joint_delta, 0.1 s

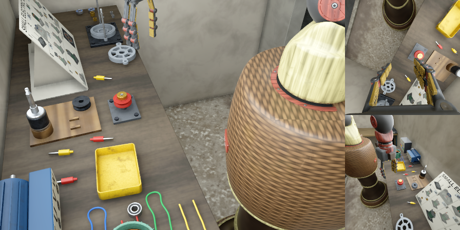R joints 36 12 33 101 -1 34 3, 438 -299 236, 0 -1 -100, 62 79 -1, 71. Torso joints 352. Camera 309 561 699, 4 -74 -67, -100 -4 -1

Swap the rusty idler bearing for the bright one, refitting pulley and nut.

R444526506481503485649477
